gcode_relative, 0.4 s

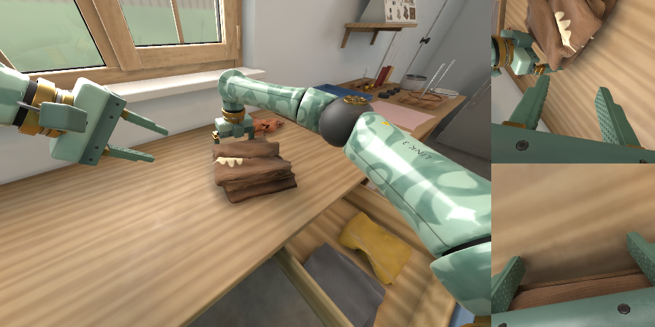R 720 -183 799, 2 1 -100, 3 -100 -1, 110. L 585 29 961, 27 -67 -70, -26 65 -72, 50. Base. Head -23 40. Camera 266 -33 1138, 70 -30 -64, -39 -92 0

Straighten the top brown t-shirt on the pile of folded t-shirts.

T1 G91 G1 X-7.9 Y3.5 Z-0.6 A-0.2 B0.9 C2.0 S110.0
